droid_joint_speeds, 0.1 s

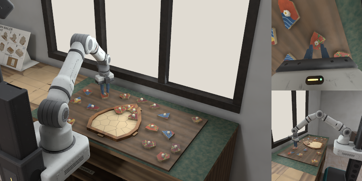R joints -18 57 74 0 49 -47, 686 199 793, -1 0 -100, 91 -42 -1, 26. Torso joints 476. Base. Camera -787 -958 1849, 74 46 -49, 53 -85 0

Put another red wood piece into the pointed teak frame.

[-0.01, 0.05, -0.03, 0.00, -0.01, 0.01, 0.76, 0.000, 0.000, 0.000, 0.00]
